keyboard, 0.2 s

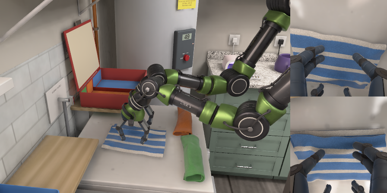R -21 574 964, 0 100 0, 99 0 -14, 59, tips 0 -39 146, 12 38 146, -12 38 147. L -42 575 842, 0 100 0, -99 0 14, 60, tips 0 39 145, 12 -38 146, -12 -38 146. Base. Camera 628, 0 42 91, 100 -1 0

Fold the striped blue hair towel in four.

R> f10 w3 e1 L> a1 f10 s1 e1
